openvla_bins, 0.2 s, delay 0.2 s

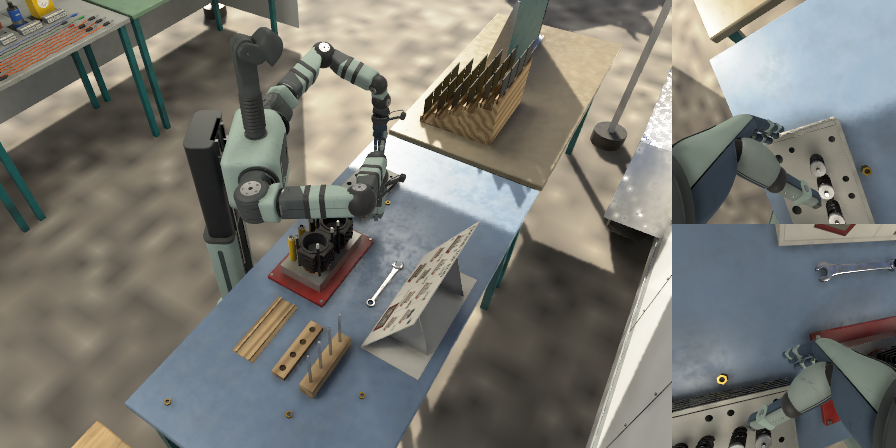R 153 -71 1872, 6 -9 99, -3 99 10, 81, tips 13 -10 103, 18 86 105, 3 88 106, -10 85 103. L 174 -272 2030, -6 100 -1, -7 -2 -100, 81, tips 13 11 103, 18 -89 104, 3 -90 105, -10 -90 102. Base. Camera 1428, -1 -68 -74

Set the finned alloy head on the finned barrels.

128 129 127 128 128 128 255 128 128 128 128 128 128 128 128 128 128 128 128 128 129 127 128 128 128 254 128 128 128 128 128 128 128 128 128 128 128 128 124 139 121
